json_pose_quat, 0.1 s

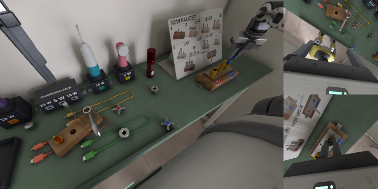R 328 -713 130, 16 -14 -98, -66 -75 0, 13. L 260 70 358, 0 0 -100, 34 -94 0, 110. Base. Head -30 50. Camera 106 -39 463, 55 -32 -77, -51 -86 0
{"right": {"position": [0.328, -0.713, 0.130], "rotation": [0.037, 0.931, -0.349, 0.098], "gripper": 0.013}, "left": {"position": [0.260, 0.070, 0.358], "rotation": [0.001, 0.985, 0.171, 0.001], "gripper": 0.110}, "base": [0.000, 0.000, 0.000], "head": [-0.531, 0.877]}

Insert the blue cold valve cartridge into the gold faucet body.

{"right": {"position": [0.327, -0.712, 0.115], "rotation": [0.037, 0.931, -0.350, 0.098], "gripper": 0.000}, "left": {"position": [0.261, 0.070, 0.358]}}
